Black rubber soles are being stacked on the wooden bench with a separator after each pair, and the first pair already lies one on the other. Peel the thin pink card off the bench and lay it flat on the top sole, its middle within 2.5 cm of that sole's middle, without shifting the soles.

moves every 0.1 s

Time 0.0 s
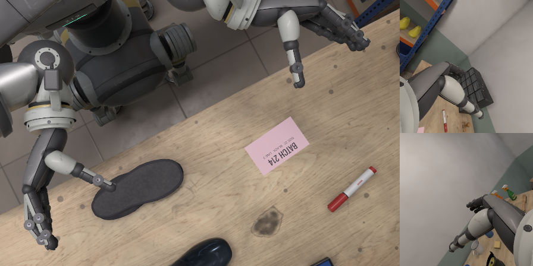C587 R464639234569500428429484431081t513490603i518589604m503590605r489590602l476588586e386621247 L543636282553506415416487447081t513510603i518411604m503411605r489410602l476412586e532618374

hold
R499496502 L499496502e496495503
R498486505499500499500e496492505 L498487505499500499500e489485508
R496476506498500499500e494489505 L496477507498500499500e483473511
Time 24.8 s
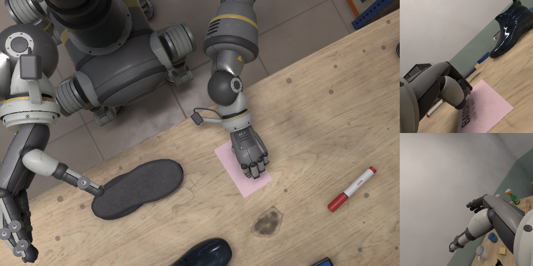C587 R464621234569500428429484432081t513490603i518589604m503590605r489590602l476588586e383617247 L529743242523577440473564572000t518463567i515461604m505463562r491466555l481468550e522733363

L500501500
L500503500
L500505500
L500506500
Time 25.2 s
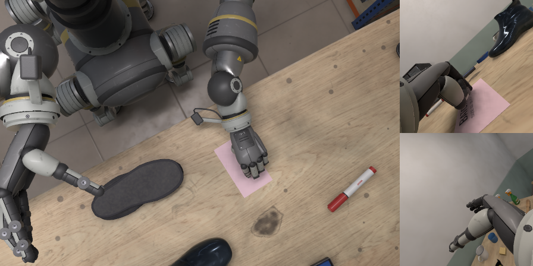C587 R464621234569500428429484432081t513490603i518589604m503590605r489590602l476588586e383617247 L529744242523577440473564572000t518463567i515461604m505463562r491466555l481468550e522733364

L500506500
L500506500
L500506500
L500507500i500499500
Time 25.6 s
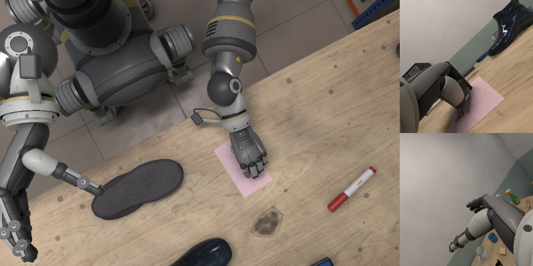C587 R464621234569500428429484432081t513490603i518589604m503590605r489590602l476588586e383617247 L529746242523576439473565571000t518463567i514460605m505463562r491466555l481468550e520734364

L500500500500500500500
Li500499500
Li500499500
Li500499500
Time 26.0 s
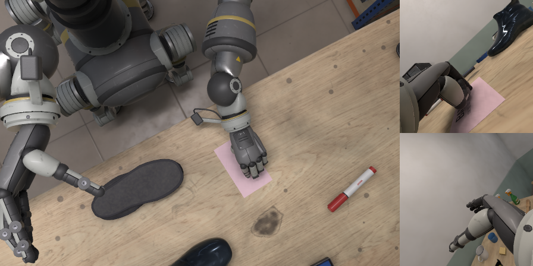C587 R464621234569500428429484432081t513490603i518589604m503590605r489590602l476588586e383617247 L529746242523576439473565571000t518463567i515460604m505463562r491466555l481468550e520734364

hold
hold
L498502505501500500500
L495502510
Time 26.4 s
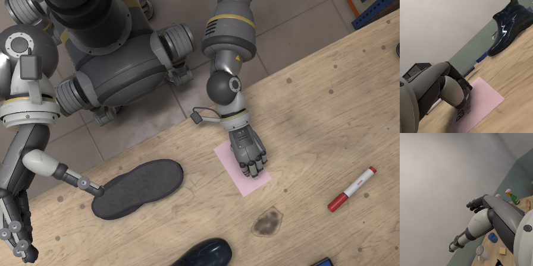C587 R464621234569500428429484432081t513490603i518589604m503590605r489590602l476588586e383617247 L528746243523577440473564572000t518463567i515460604m505463562r491466555l481468550e520734364

L493502513
L492502515i499499500
L492502517i499498500
L491502519
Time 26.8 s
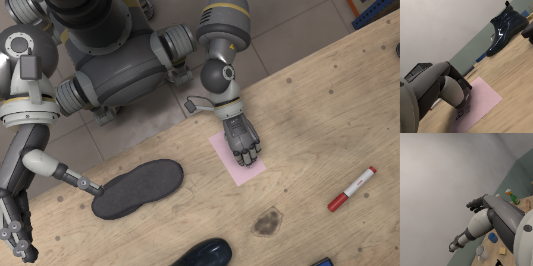C587 R464621234569500428429484432081t513490603i518589604m503590605r489590602l476588586e383617247 L525746250523577440473564572000t518463567i514459605m505463562r491466555l481468550e519735370

L490501520
L489501521
L489501521
L489501521e495497521
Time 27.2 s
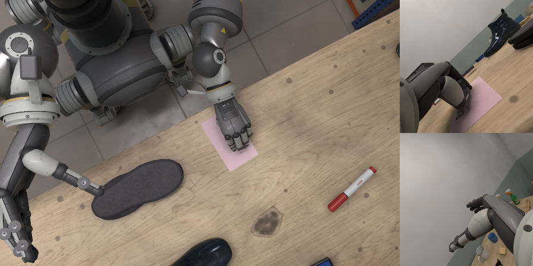C587 R464621234569500428429484432081t513490603i518589604m503590605r489590602l476588586e383617247 L520746258523577440473564572000t518463567i514458605m505463562r491466555l481468550e516735379

L490502521
L490502520
L490501518
L491501516i500501499
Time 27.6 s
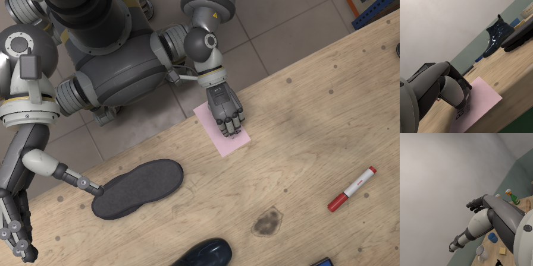C587 R464621234569500428429484432081t513490603i518589604m503590605r489590602l476588586e383617247 L516746266523577440473564572000t518463567i514458605m505463562r491466555l481468550e513734387

L493501515
L494501512
L496501507i500500499
hold
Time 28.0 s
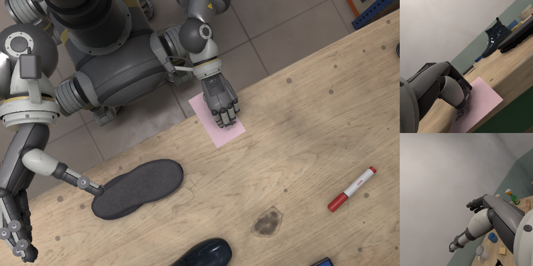C587 R464621234569500428429484432081t513490603i518589604m503590605r489590602l476588586e383617247 L514746270523577440473564572000t518463567i514460605m505463562r491466555l481468550e511733391

Li500499500
hold
Li499498500
L500497501498500499500
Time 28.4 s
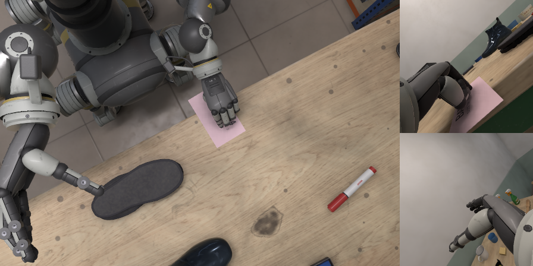C587 R464621234569500428429484432081t513490603i518589604m503590605r489590602l476588586e383617247 L514746270523576440473564571000t518463567i514460605m505463562r491466555l481468550e511733392

L500493503495500498500i499497500
L496489511493501498500
L491487521492501497500i500499500e477496526
L486489530490501497500e460495536
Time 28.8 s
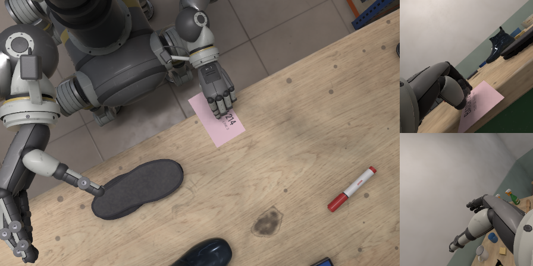C587 R464621234569500428429484432081t513490603i518589604m503590605r489590602l476588586e383617247 L511741276525569432476573564000t518463567i515461604m505463562r491466555l481468550e504732398

L485493534489501496500i500499500
L485496533490500496500i500499500
L487498529492500497500i500499500
L493500518i500499500
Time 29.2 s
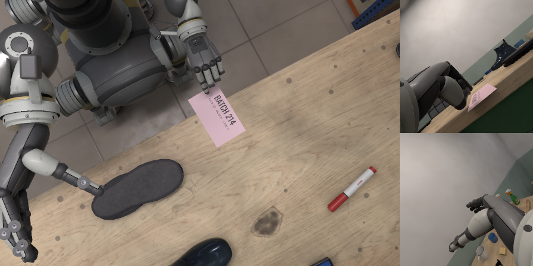C587 R464621234569500428429484432081t513490603i518589604m503590605r489590602l476588586e383617247 L505739289528558423480581555000t518463567i515462604m505463562r491466555l481468550e473730411

L498501506i499500500
Li499500500
Li500499501
Li500498501
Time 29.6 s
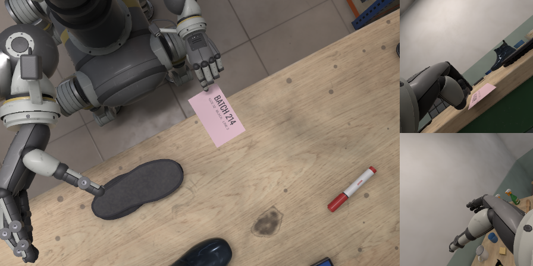C587 R464621234569500428429484432081t513490603i518589604m503590605r489590602l476588586e383617247 L505739290527558423480582554000t518463567i515461604m505463562r491466555l481468550e468729411

hold
Lt500500502i499496501
L500500500t499502515i499487503m500500510
Lt497516532i499470503m499490527
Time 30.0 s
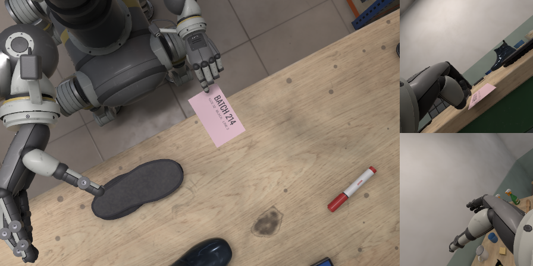C587 R464621234569500428429484432081t513490603i518589604m503590605r489590602l476588586e383617247 L505739290527558423480582554000t517463577i514453606m505464569r491466555l481468550e468729411

Lt496536533i502462501m499465539
Lt496544520i505468498m500454531l501499500
Lt498529506m500464514
Lt499515498i504488497m502481501
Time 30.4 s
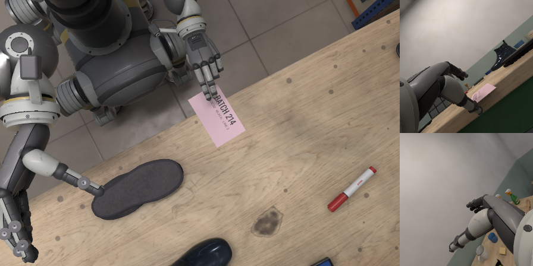C587 R464621234569500428429484432081t513490603i518589604m503590605r489590602l476588586e383617247 L505739290527558423480582554074t513506605i518420607m504419606r491466555l482467550e468729411

Lt500506498i502489497m501489499
hold
Li501494498
hold
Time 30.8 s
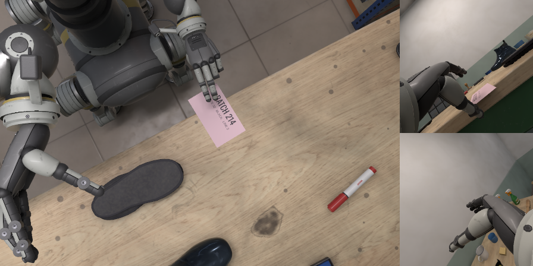C587 R464621234569500428429484432081t513490603i518589604m503590605r489590602l476588586e383617247 L505739290527558423480582554081t513510603i520411604m505410605r491466555l482467550e468729411

hold
hold
hold
hold
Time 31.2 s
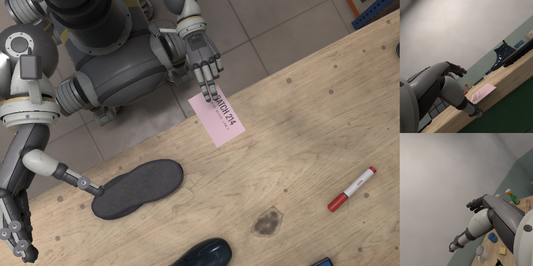C587 R464621234569500428429484432081t513490603i518589604m503590605r489590602l476588586e383617247 L505739290527558423480582554081t513511603i520411604m505410605r491466555l482467550e468729411

hold
hold
hold
hold
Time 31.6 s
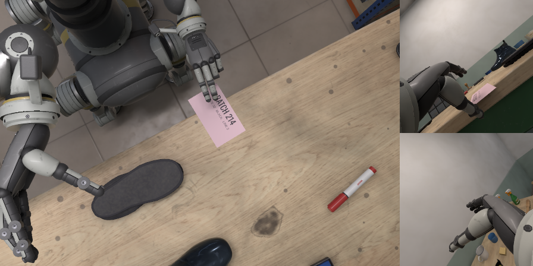C587 R464621234569500428429484432081t513490603i518589604m503590605r489590602l476588586e383617247 L505739290527558423480582554081t513511603i520411604m505410605r492466555l482467550e468729411

hold
hold
hold
hold
